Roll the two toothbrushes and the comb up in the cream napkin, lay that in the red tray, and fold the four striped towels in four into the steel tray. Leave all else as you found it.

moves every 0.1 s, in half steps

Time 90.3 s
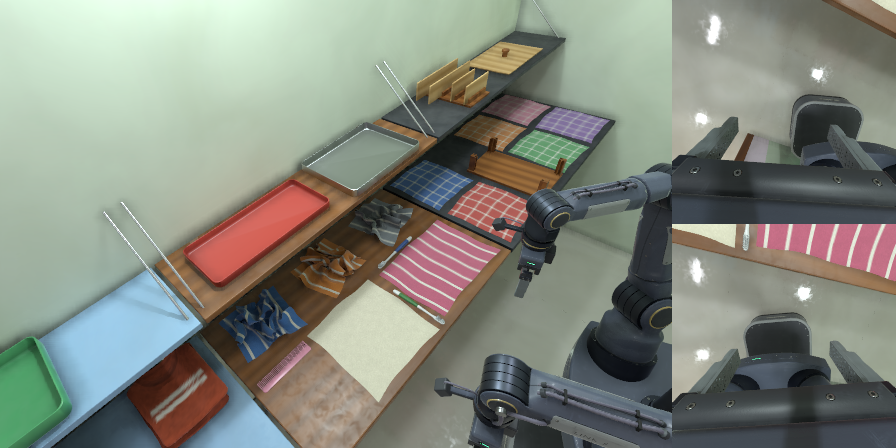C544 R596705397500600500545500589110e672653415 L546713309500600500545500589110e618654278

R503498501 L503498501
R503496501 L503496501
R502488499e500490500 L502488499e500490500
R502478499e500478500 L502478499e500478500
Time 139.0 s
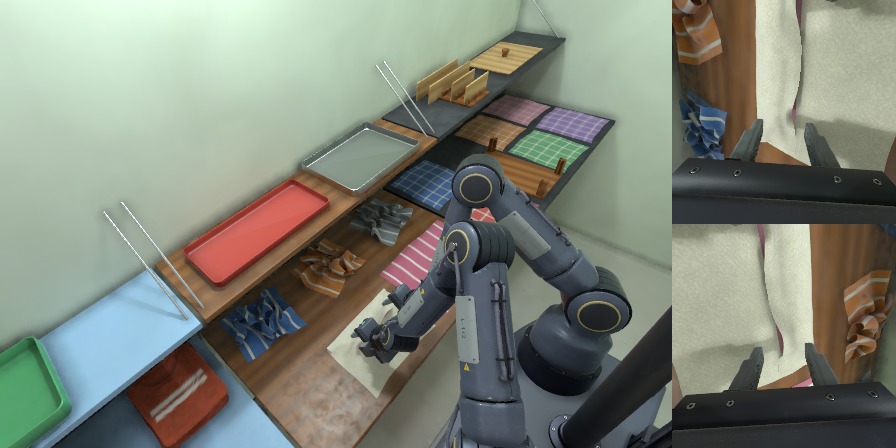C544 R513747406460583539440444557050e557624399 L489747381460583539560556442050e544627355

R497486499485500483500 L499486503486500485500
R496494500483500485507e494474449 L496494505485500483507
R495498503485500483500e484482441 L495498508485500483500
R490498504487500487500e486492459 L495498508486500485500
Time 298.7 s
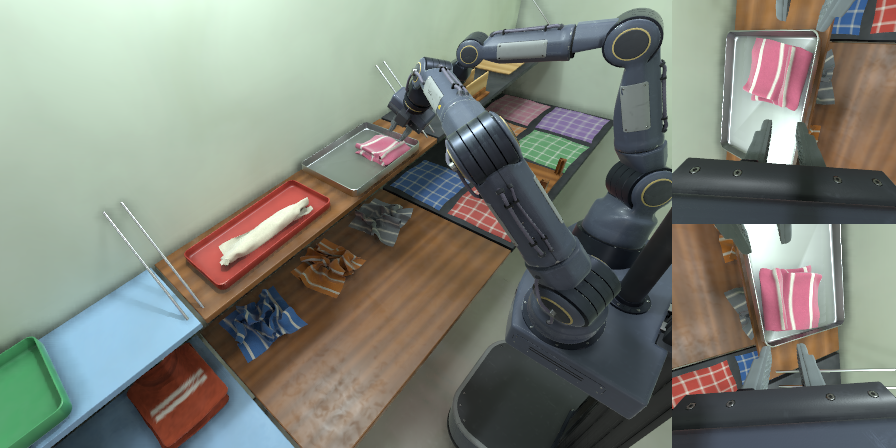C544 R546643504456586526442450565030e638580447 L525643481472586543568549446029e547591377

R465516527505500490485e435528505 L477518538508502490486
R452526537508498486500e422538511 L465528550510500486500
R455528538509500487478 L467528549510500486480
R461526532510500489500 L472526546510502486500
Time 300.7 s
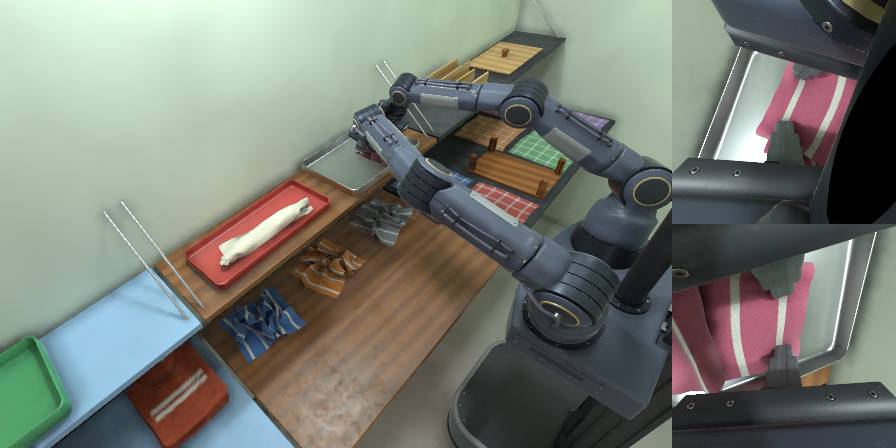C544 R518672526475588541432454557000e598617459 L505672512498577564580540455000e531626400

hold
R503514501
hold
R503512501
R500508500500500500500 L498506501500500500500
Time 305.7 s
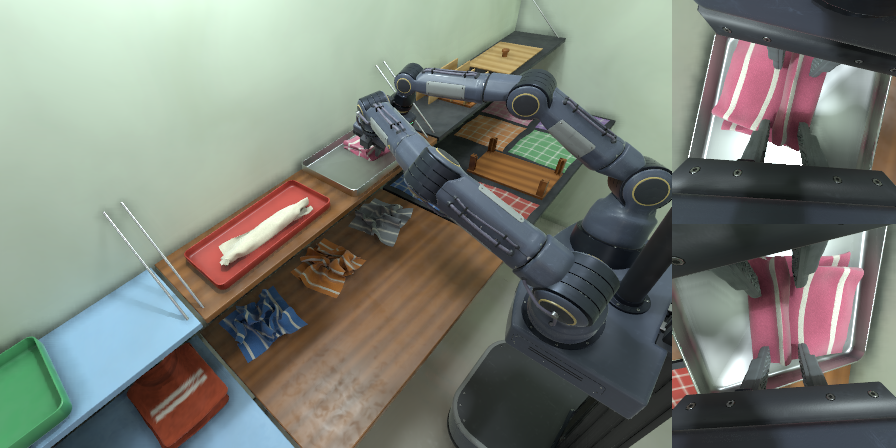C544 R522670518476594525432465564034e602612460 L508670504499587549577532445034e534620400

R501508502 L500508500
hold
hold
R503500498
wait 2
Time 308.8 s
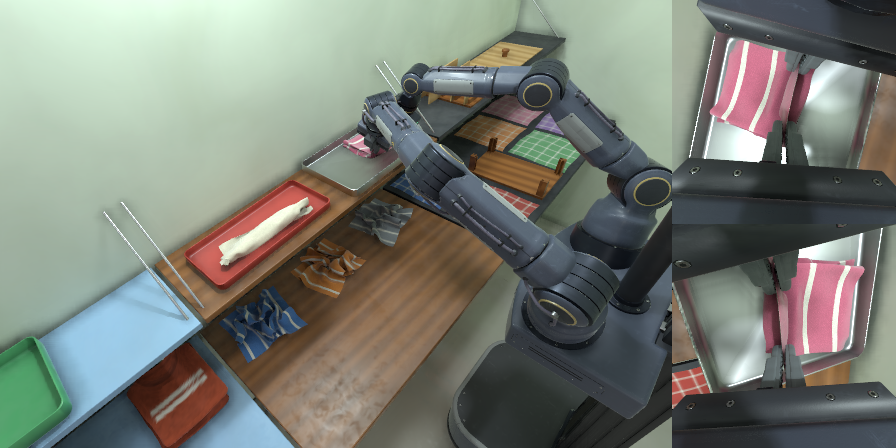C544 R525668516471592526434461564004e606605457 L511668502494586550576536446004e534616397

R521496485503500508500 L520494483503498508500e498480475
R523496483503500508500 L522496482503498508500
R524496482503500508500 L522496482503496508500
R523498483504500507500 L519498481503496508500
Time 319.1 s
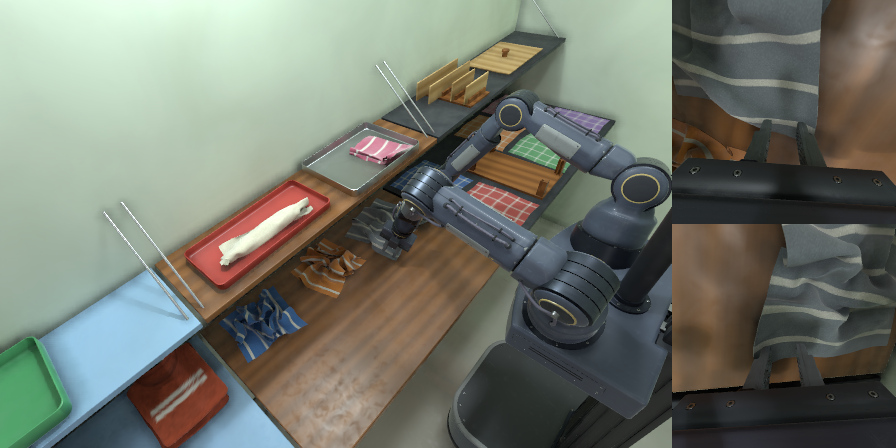C544 R555755515470594516419466547029e607634483 L518756469474595516581531450030e534640411

R560506456492518484500 L505504426494516490500
R554506459490518485500 L507504432494516490500
R546506464493516488500 L506504442495514492500
R541506467494512490500 L508504448493510493500
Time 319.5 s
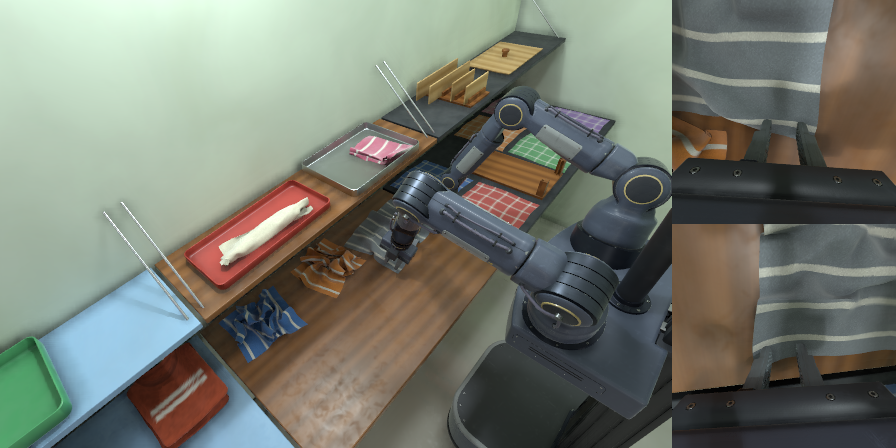C544 R564756508480597514422475557029e604629478 L519756458481597515578524442030e529636402

R539506468495510492500 L507504451493508493500
R537506472493510493500 L507504455493508493500
R535506473493510493500 L506504456494510494500
R532506475493510493500 L507504462494510494500
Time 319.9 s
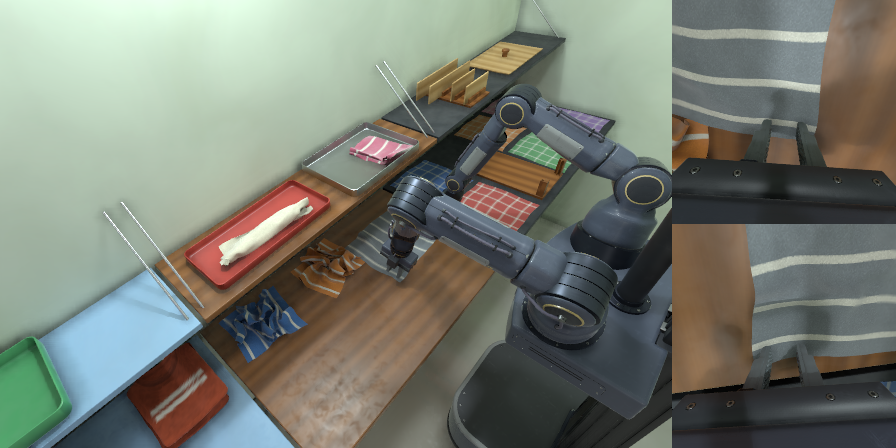C544 R571756502486598511425483564029e604627476 L520757448487599511574517435030e525634397

R530506476495510492500 L507504465494508494500
R526506481496510493500 L507504470494508494500
R518504487497506495500 L504502481
L502502492499502498500
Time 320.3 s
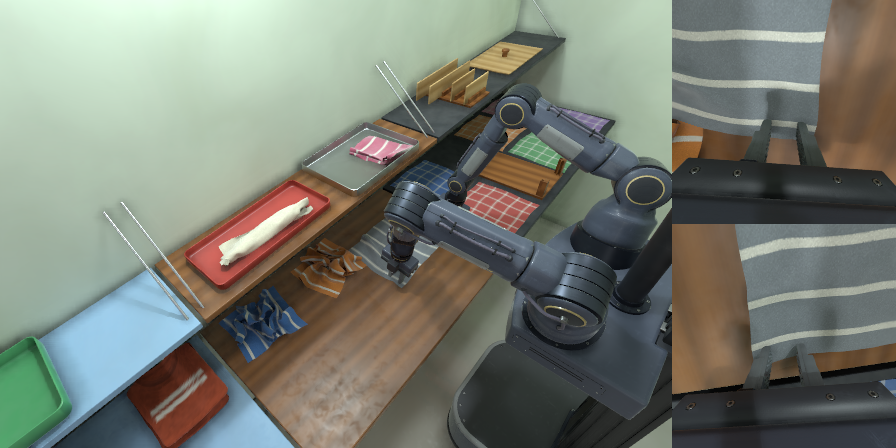C544 R574757499491599509428487568029e603626474 L521757443491599509572513431030e523634393

hold
hold
R505496497496500498500e495502496 L502496496496500498500
R507492493494500494500e497498495 L504490495494500494500
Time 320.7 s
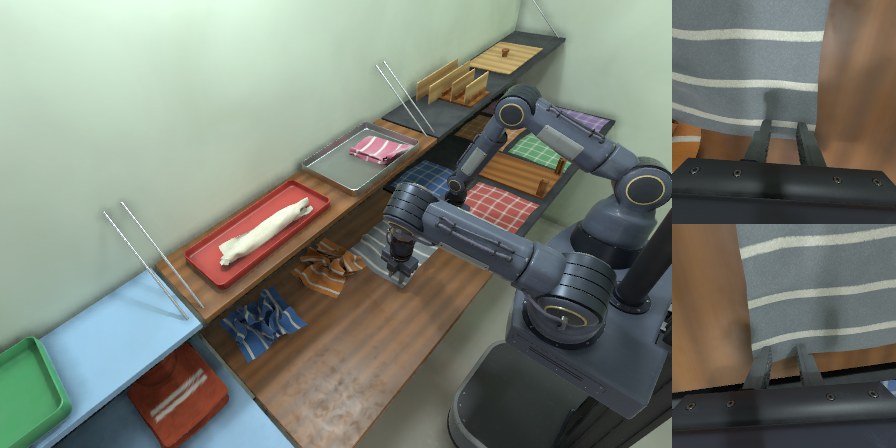C544 R575756499492599507428490568030e602626474 L521757442493599507572510431030e522635392

R509494487491500489500 L509492492489500490500
R513498483486502485500 L513498487487500487500
R510504486 L514504489491500489500
R506506494495500496500 L508506495
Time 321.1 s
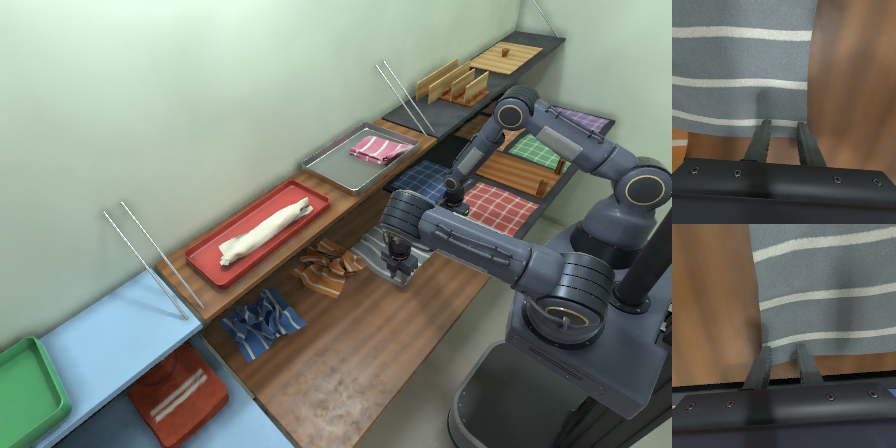C544 R576757496500600500428500569030e602627473 L523756441500600501572501431030e520637390

R502508496 L505508497
R502508499 L501508497
hold
R502504499 L502502499
L502502499
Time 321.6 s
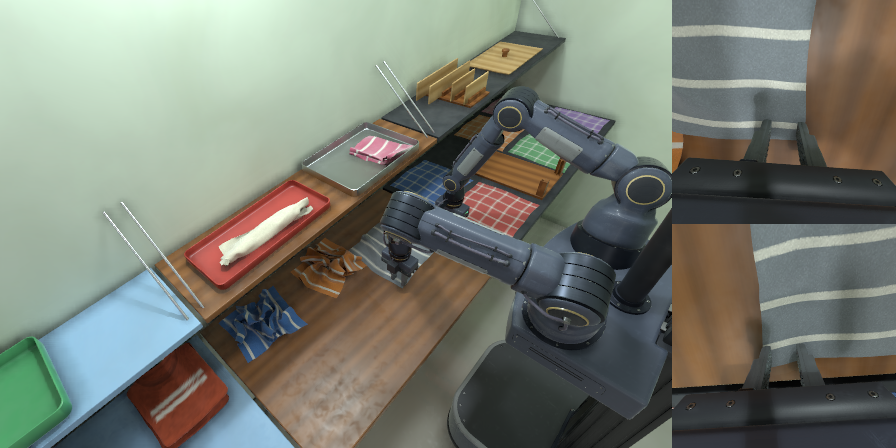C544 R576758496500600500428500569030e602628474 L524758440500600500572500431030e520638390

hold
R502504499500500500493 L502502499500500500493
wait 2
R503504498500500500493
hold
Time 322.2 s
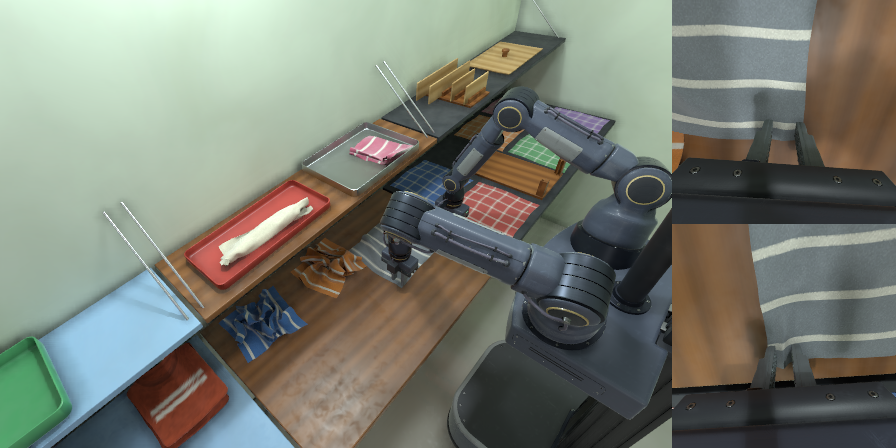C544 R576758496500600500428500569018e601628474 L524758441500600500572500431023e520638390

R503504498500500500493 L502502499500500500493
hold
R502504499500500500496 L502502499500500500493
hold
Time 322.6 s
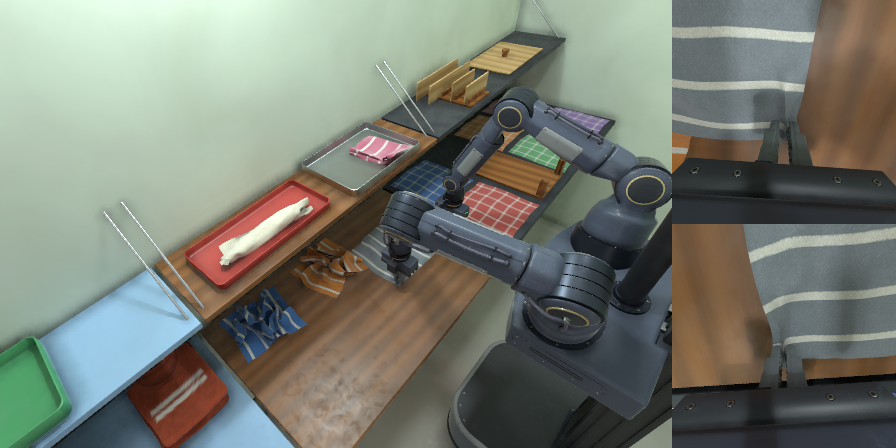C544 R576758496500600500428500569005e601628474 L524758441500600500572500431009e520638390

R503504498500500500497 L502502499500500500497
hold
L500502500500498500497
hold
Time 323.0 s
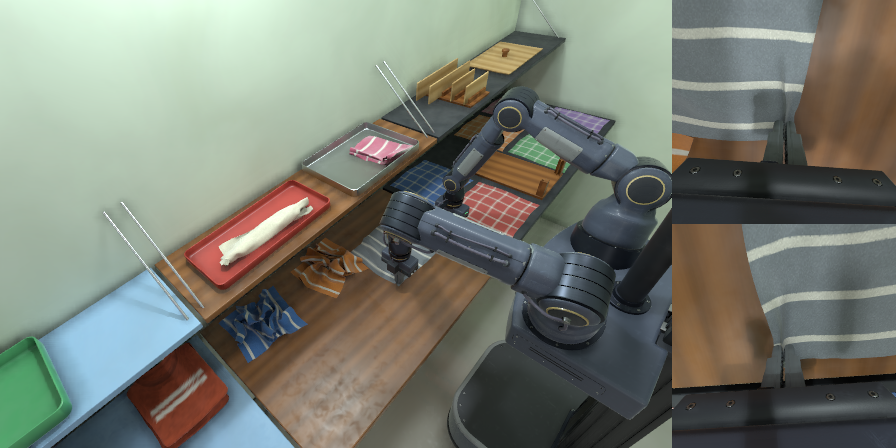C544 R576758496500600500428500569002e601628474 L524758441500600500572500431002e520639390

hold
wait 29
R505498497 L504496495
R507494493 L507492493
R511488491 L508486490
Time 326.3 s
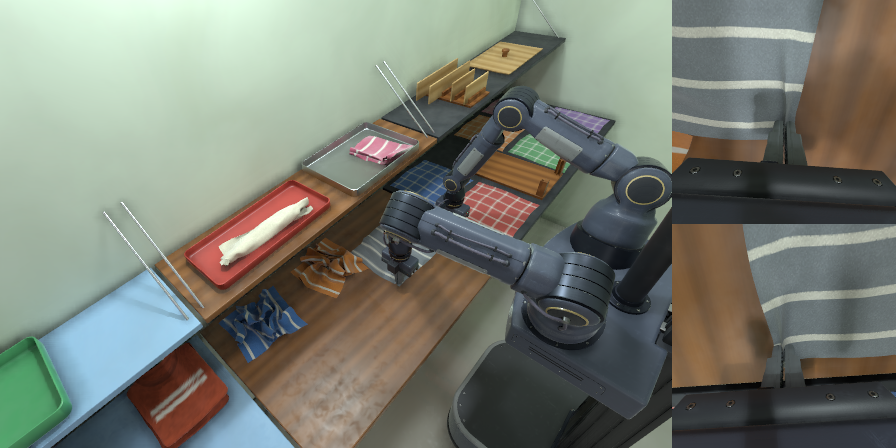C544 R577757496500600500428500569002e602627473 L524757440500600500573500431002e520638390

R513480487 L513480487
R518474484 L515476483
R522472482 L521472480e501476487
R528468478 L526466474e504468483
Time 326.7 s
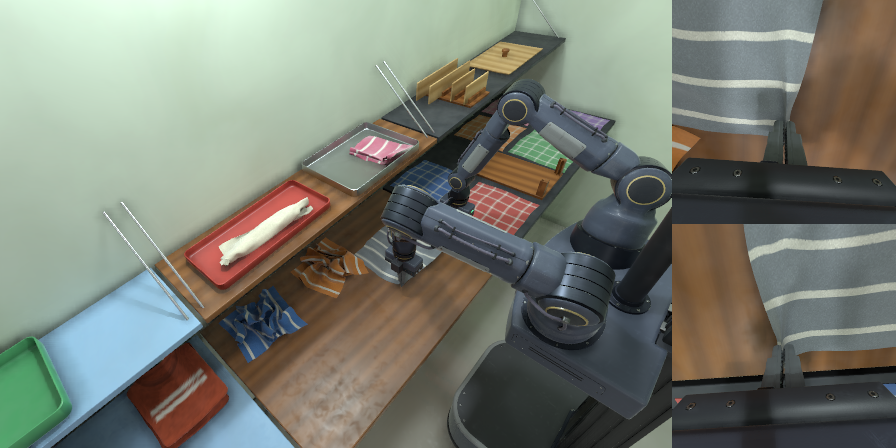C544 R580753493500600500428500569002e603622472 L527753437500600500573500431002e521632388

R532464473 L531464471e507464484
R534460472 L532460468
R534462472 L532462468
R531464474 L530464472
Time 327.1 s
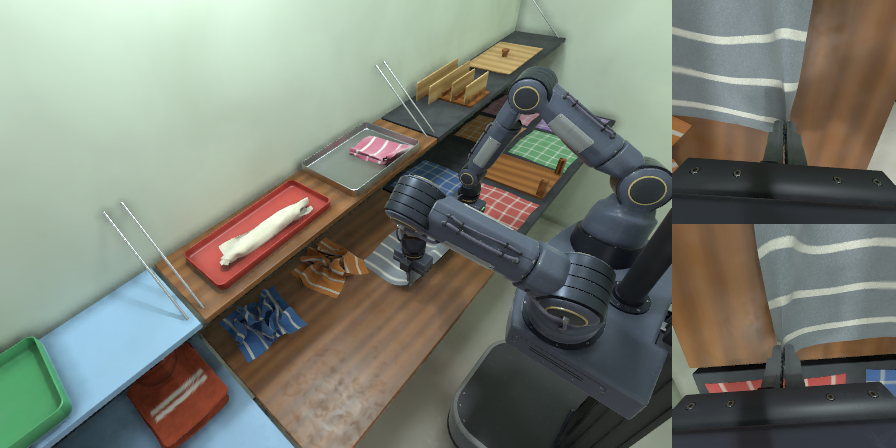C544 R586745487500600500428500569002e607613469 L533745431500600500573500431002e523623384

R529466475 L527466476
R527466476 L527464476
R526466474 L527466476
R525464475 L527466476
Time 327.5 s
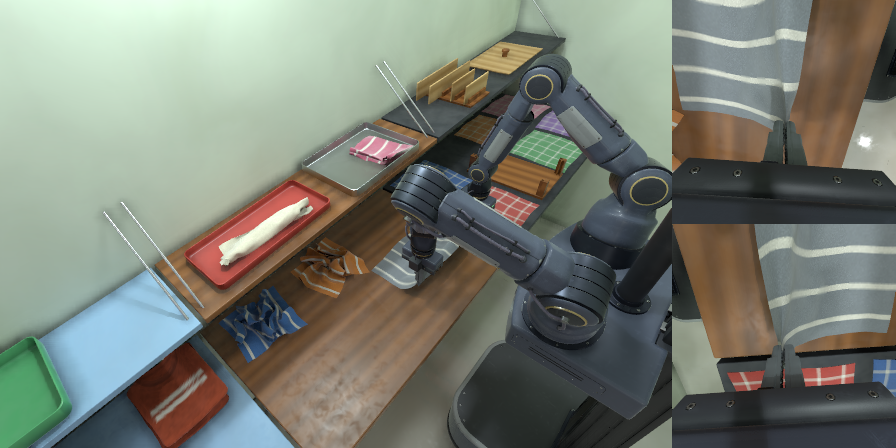C544 R592738482500600500428500569002e611605465 L538738426500600500573500431002e526616381

R524466478 L526466477
R525466480 L524466478
R523470481 L522470479
R515480486 L515480486
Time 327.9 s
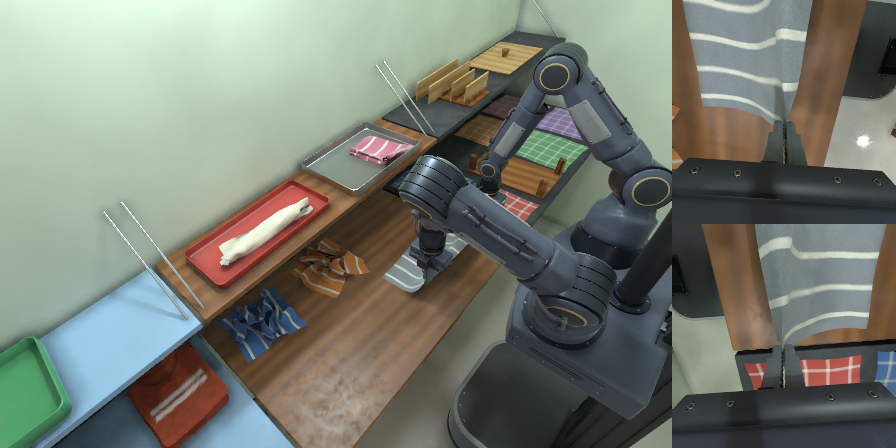C544 R596732478500600500428500569002e616598462 L542732422500600500573500431002e529609377

hold
hold
R502500499
hold
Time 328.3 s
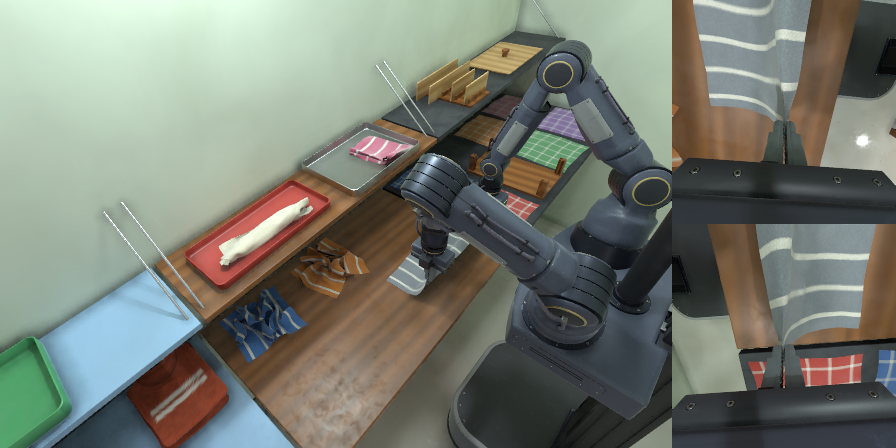C544 R597730477500600500428500569002e617597461 L543730421500600500573500431002e529608377

hold
hold
R496498505499500498500 L496498505497502499500
R489496509495500496500 L491496508495502496500
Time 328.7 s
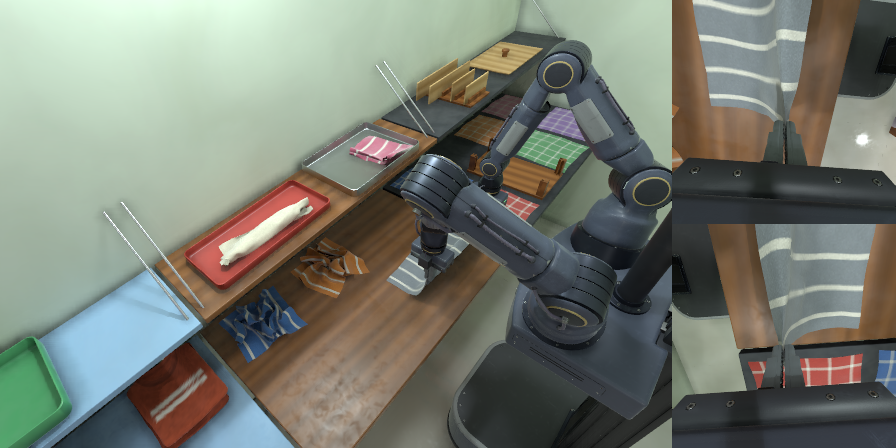C544 R596730478501600499428501569002e617598461 L543730421501600499572499431002e529609377

R485496514494500494500 L487496513494500494500
R484498512495500496500 L484498512497498495500
R482502516497500495500e483516503 L482502516497500495500
R478508518494500494500e478524507 L478508518494500494500
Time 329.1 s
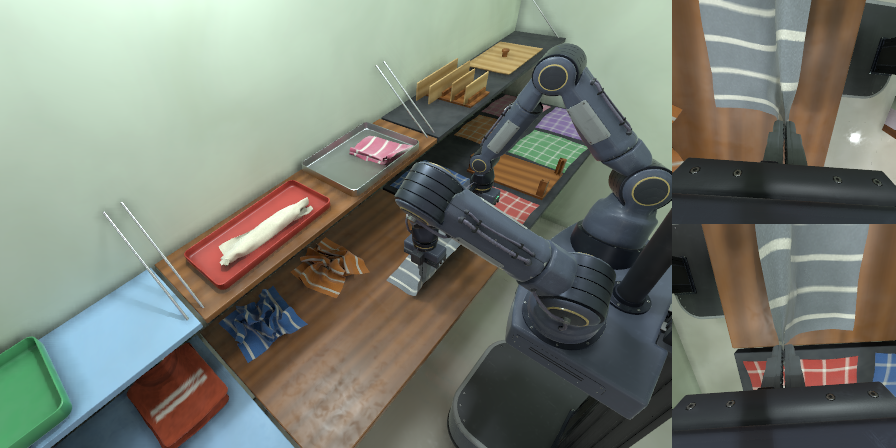C544 R593730480504600496428506569002e615600463 L540730424504600496572494431002e526612376

R476516522494500494500e475532513 L474516523494500494500
R475522525494500494500e477538519 L474522523494500494500
R473524524494500494500e476540522 L474524523494500494500
R474526523494500494500 L474526523494500494500
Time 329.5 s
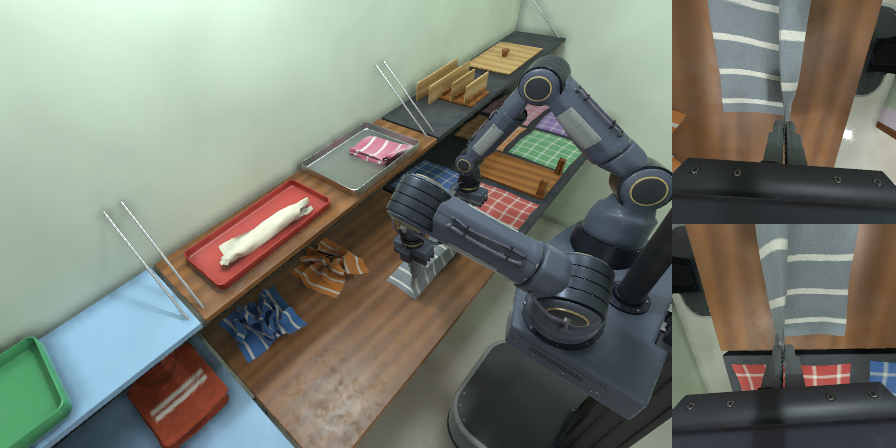C544 R587735486509599491428513568002e610607466 L534735429509599491572487432002e523620379

R476528522497500495500 L474526523494500494500
R478530521497500495500 L476530522495500496500
R477532519494500494500 L478532521495500496500
R477534519494500494500 L478534518495500496500
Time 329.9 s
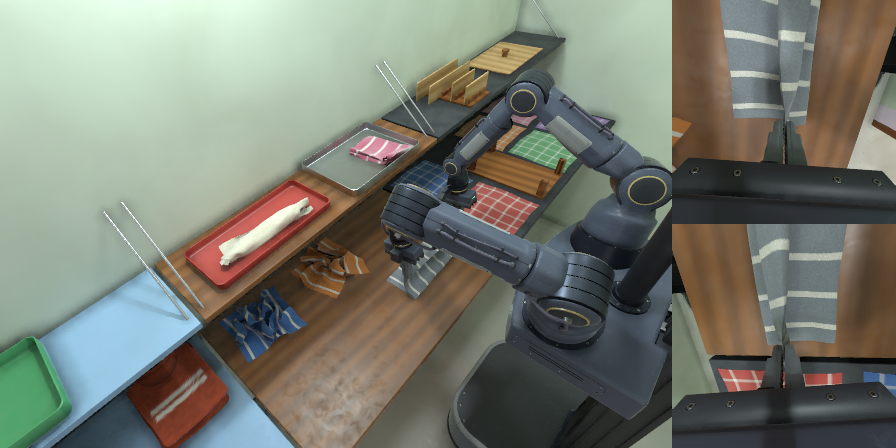C544 R583741490513598488429517568002e606616470 L529741433512598488571482432002e521629384

R478536518494500494500 L478534518496500493500
R482532516495500496500 L480532517496500493500
R486530516495500496500 L483530515495500496500
R488530515 L487528513496500498500
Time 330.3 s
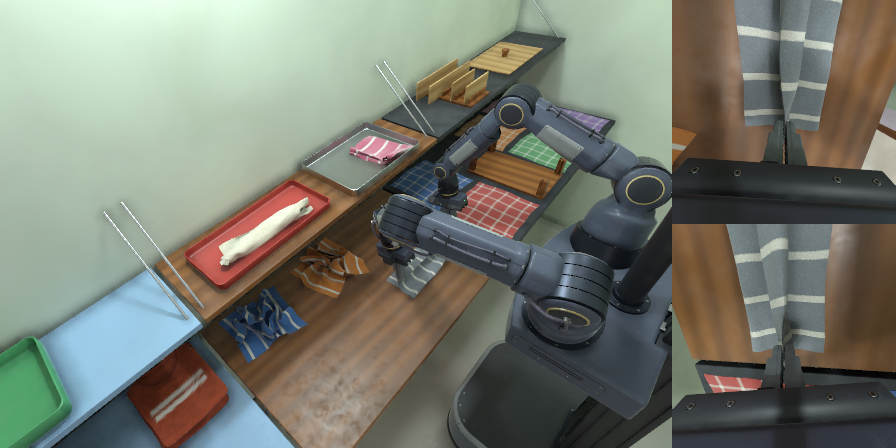C544 R578749494517597484430523567002e602626473 L524748438517597484570477433002e519638388

R489528512498500497500 L489528512498500497500
R489526509498500497500 L490526511498500497500
R489524509498500497500 L491526508496500498500
R493522507496500498500 L493522507496500498500
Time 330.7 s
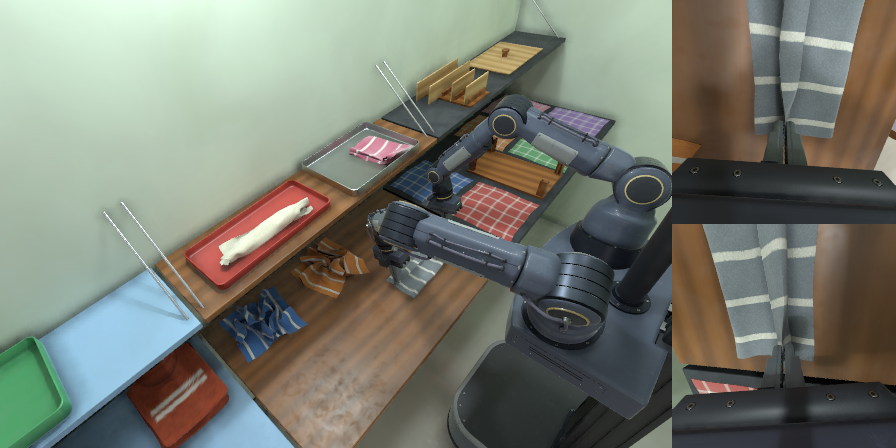C544 R575754496519596482430526567002e600634475 L522754440519596481570473433002e519645391

R498514504 L498514504
hold
R502500499500500500500 L502498499
hold
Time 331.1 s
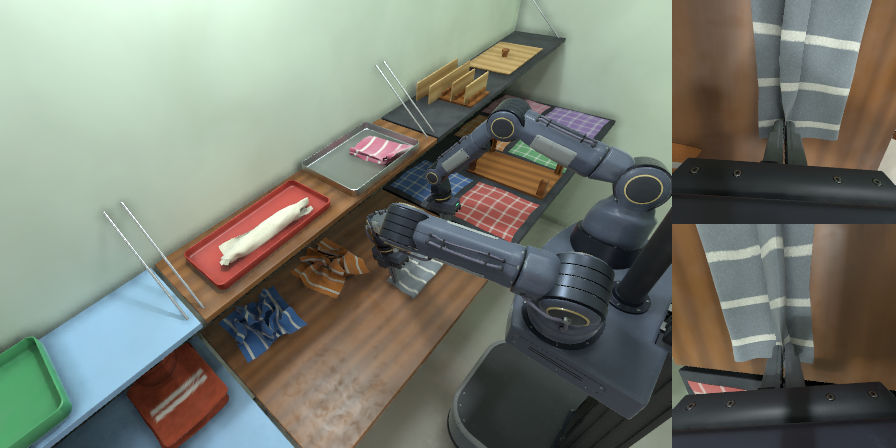C544 R575756497519596481430527566002e600637476 L522755440520596481570473433002e520648392

hold
R502498499
hold
hold
R503498501
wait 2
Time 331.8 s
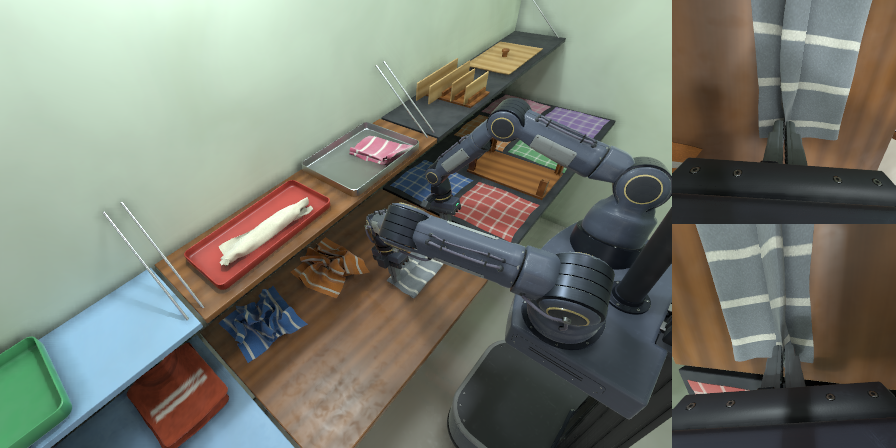C544 R575755497519596481430527566002e600637476 L522755440520596481570473434002e520648392

hold
R498496501503500501510 L498498501501500502510
R496496505504500502520 L496496505502500503520
R494496506 L493496507504500502500
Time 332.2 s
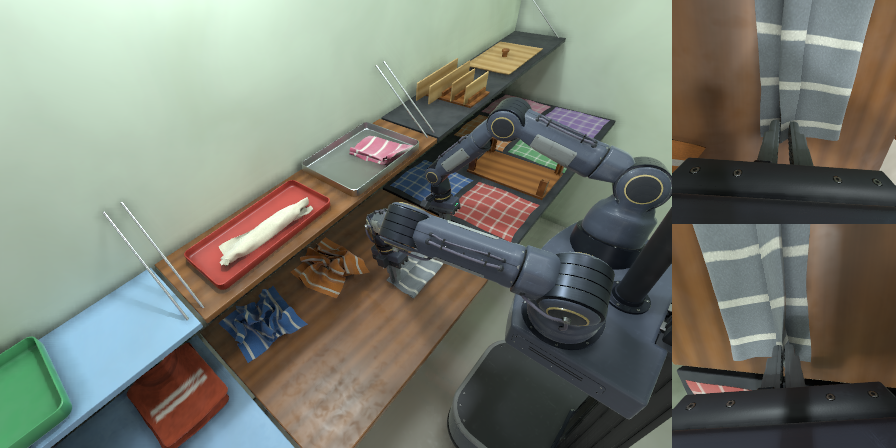C544 R575755497519597482430526567002e600636476 L521755441519597482570474433011e520647393

R493498507502500503523 L493496507504500502515
R491498508504500507500 L491498508506500506500e497504495
R490498511508500509508 L490498511508500509503
R489498512509500511500 L489498512509500511500
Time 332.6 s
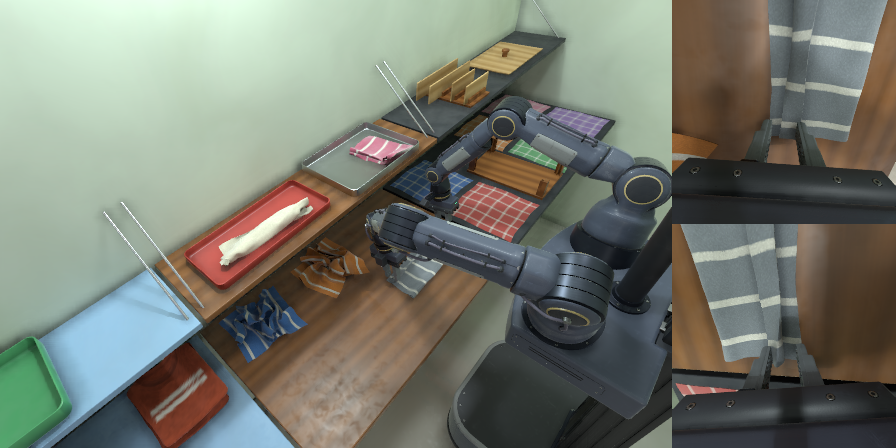C544 R573755500514598486429520568029e600635476 L519755443514598487571480432029e519647392

R485498514509500511503 L487498513508500509503
R485498514508500509500 L485498514508500509500
R489496512510500508500 L487496513508500509500
R489490512510500508500 L489490512508500509500
